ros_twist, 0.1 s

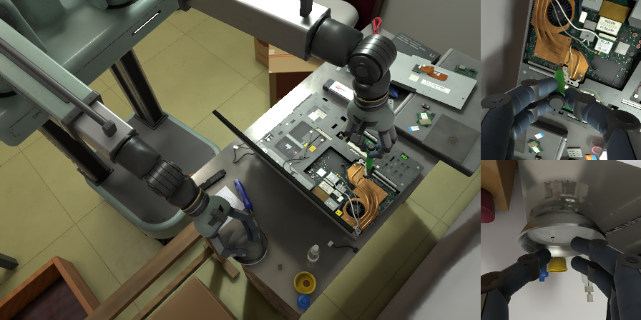R 681 -124 36, 70 10 -71, -15 99 -1, 20, tips 0 -19 146, 12 18 147, -12 18 147. L 789 185 138, 21 1 -98, -97 -10 -21, 6, tips 0 11 145, 12 -11 146, -12 -13 146. Camera 864 -259 828, -36 32 -87, 78 62 -10

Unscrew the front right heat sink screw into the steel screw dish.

right_twist: {linear: {x: 0.000, y: 0.000, z: 0.000}, angular: {x: 0.00, y: 0.00, z: 0.00}}
right_gripper: {position: 0.020}
right_thumb: {thumb_x: 0.000, thumb_y: 0.000, thumb_z: 0.000}
right_index: {index_x: 0.000, index_y: 0.000, index_z: 0.000}
right_middle: {middle_x: 0.000, middle_y: 0.000, middle_z: 0.000}
left_twist: {linear: {x: 0.015, y: -0.008, z: 0.002}, angular: {x: 0.49, y: 0.02, z: -2.19}}
left_gripper: {position: 0.000}
left_thumb: {thumb_x: 0.000, thumb_y: 0.000, thumb_z: 0.000}
left_index: {index_x: 0.000, index_y: 0.000, index_z: 0.000}
left_middle: {middle_x: 0.000, middle_y: 0.000, middle_z: 0.000}
